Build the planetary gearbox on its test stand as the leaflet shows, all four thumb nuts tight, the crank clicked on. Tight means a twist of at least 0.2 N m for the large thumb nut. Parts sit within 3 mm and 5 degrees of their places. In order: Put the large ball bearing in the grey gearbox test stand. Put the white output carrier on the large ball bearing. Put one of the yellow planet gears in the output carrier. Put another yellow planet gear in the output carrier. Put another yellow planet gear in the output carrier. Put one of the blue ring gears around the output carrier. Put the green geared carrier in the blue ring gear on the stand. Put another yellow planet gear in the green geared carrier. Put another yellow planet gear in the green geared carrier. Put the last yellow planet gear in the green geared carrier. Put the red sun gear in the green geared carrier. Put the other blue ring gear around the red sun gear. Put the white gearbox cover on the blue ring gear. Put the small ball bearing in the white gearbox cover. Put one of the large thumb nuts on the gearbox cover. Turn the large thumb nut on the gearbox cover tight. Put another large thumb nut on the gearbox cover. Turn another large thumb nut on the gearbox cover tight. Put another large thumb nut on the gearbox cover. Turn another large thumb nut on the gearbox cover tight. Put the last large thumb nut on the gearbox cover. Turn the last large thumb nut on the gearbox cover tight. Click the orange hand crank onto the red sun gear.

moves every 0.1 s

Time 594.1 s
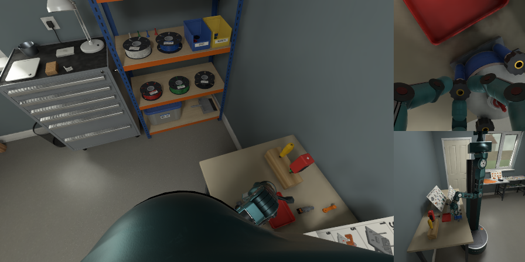C556 R562691293500600500433500425023t500481653i517510652m482510653e497647243

Rt500499499i501500499m499501499
Rt500498499i501501499m498501499
Rt500497499i503501499m497502500
R500500500m498501500
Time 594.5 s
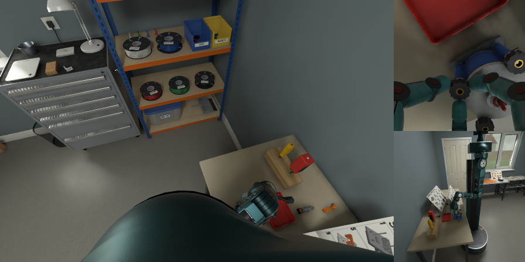C556 R561691293500600500433500425028t500478652i520511651m480512652e497647243

Rt500498500
Rt500498501i501500501
R500500500500491500500m499500501
R500500500500475500500
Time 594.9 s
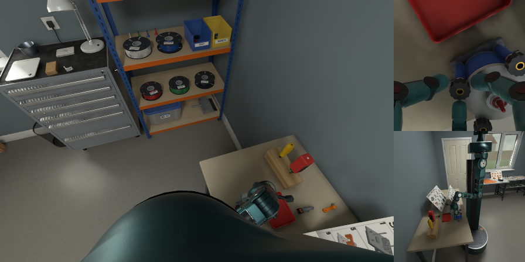C556 R561691293500600500441499420032t500476652i521512652m479512652e497647243

R500500499500463500500t500499500
R501500500500458500500
R501500500501458500500i501500500
R501500500501458500500
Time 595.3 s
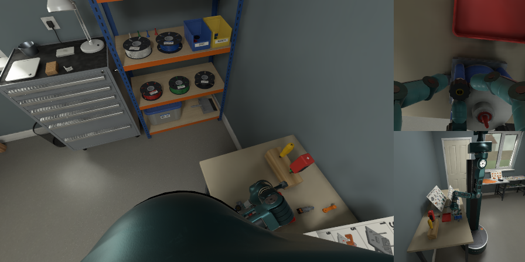C556 R561691293500600500496500400033t500475652i521512652m479512653e502647246

R500500500500458500500
R500500500500458500500
R501500500500467500500
R501500500500484501500
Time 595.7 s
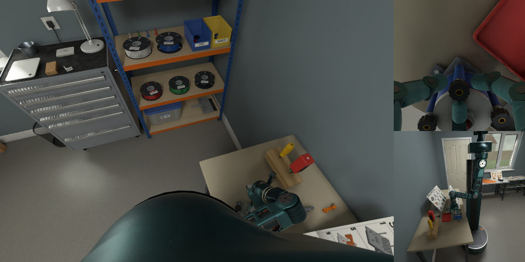C556 R562691293501600500544500410033t500475652i522512652m479512653e510646249

hold
R500499500500500500500
hold
hold
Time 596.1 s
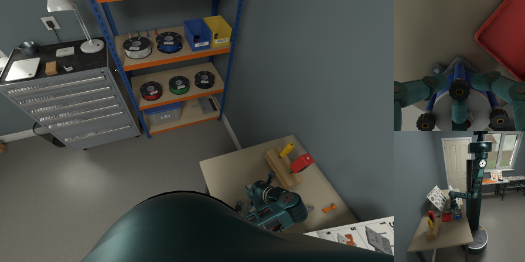C556 R562691293500600501547500412033t500475652i522512652m479512653e511646250

Rm501499500
Rt500505500i496498500m505497500
hold
Ri496498500m505497500
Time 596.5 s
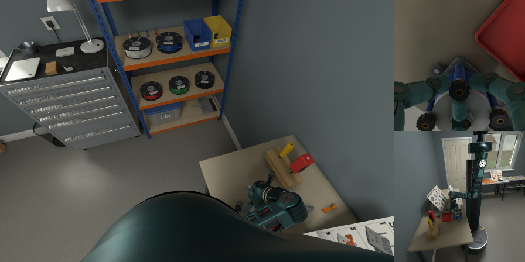C556 R562691293500600500547500412025t500479652i519511652m482510653e511646250

Rt500505500i496498500m501499499
Rt500505500i496498500
Rt500499500i496498500
Rt500506497i492495496m511494496
Rt500517491i480488487m524486487
Rt500520489i477487484m527485483
Ri477487485
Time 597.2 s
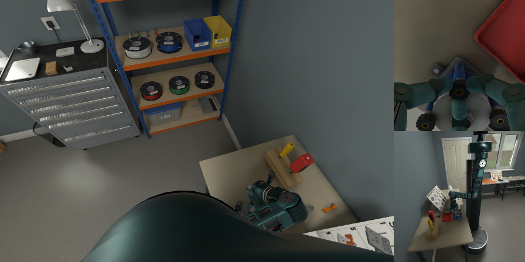C556 R562691293500600500547500412019t500482652i515509652m484509652e511646250

Rt500521488i475486482m528484481
Rt500523487i472484479m531482478
Rt500525485i469483476m533481475
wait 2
R500500500500508500500
R500500500500519500500
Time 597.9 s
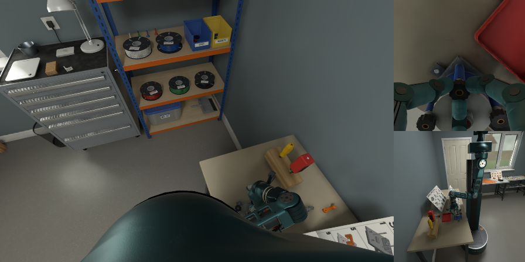C556 R562691293500600500544500410019t500483651i515509651m484509652e510646250

R500499500500527500500
R500499500500530500500
R500500500500523500500
R500499500500511500500
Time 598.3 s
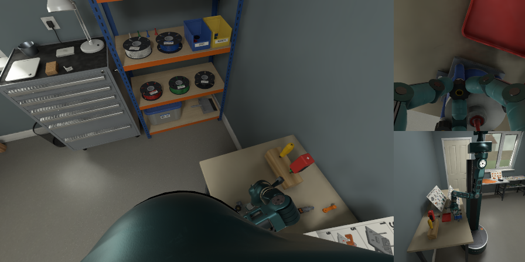C556 R562691293500600500508500400019t500483651i515509652m484509652e505647247

hold
hold
R499500500500513499500
R499500500500525499500
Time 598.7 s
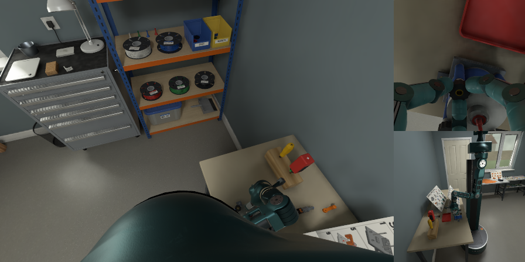C556 R561691293500600500500500400019t500483651i515509652m484509652e503647246

R500499500500530500500
R500499500500529500500
R500499500500519500500
hold
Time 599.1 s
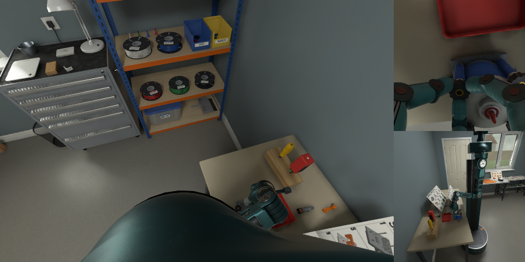C556 R562691293500600500464500407019t500483651i515509652m484509652e499647244

hold
hold
R499500500500511499500
R499500500500521499500
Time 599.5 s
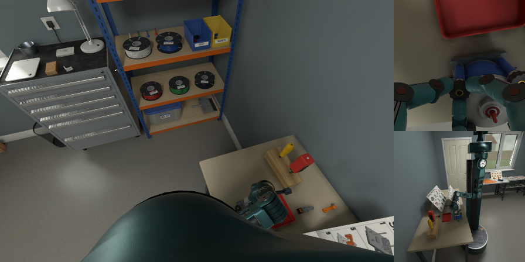C556 R562691293500600500459500409019t500483651i515509652m484509652e499647244

R499499500500525500500
R499499500500523500500
R500499500500515500500
hold
